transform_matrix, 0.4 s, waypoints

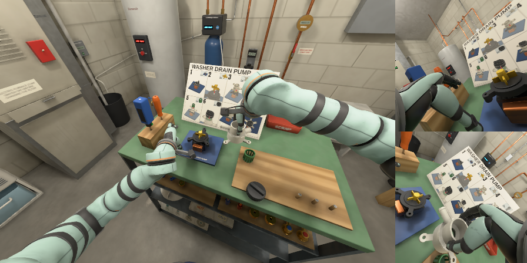R 557 -55 164, -1 1 -100, 100 6 0, 43, tips 13 12 105, 20 67 105, 5 67 105. L 552 171 83, 58 -6 -81, -76 -39 -52, 81, tips 13 10 103, 18 -89 104, 3 -90 105. Base. Head 10 32. Camera 181 15 479, 72 14 -68, 17 -99 -3
right matrix: -0.060 0.998 -0.005 0.557 0.998 0.060 0.009 -0.055 0.009 -0.005 -1.000 0.164; gripper: 0.043; thumb: 0.013 0.012 0.105; index: 0.020 0.067 0.105; middle: 0.005 0.067 0.105
left matrix: 0.283 -0.763 0.582 0.552 -0.919 -0.388 -0.061 0.171 0.273 -0.517 -0.811 0.083; gripper: 0.081; thumb: 0.013 0.010 0.103; index: 0.018 -0.089 0.104; middle: 0.003 -0.090 0.105
base: 0.000 0.000 0.000
head: 0.170 0.560

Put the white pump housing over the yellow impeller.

right matrix: 0.234 0.972 0.002 0.579 0.972 -0.234 0.014 0.059 0.014 -0.001 -1.000 0.167; gripper: 0.029; thumb: 0.014 0.032 0.100; index: 0.019 0.056 0.104; middle: 0.005 0.057 0.103
left matrix: 0.287 -0.757 0.587 0.552 -0.918 -0.393 -0.057 0.171 0.274 -0.523 -0.807 0.083
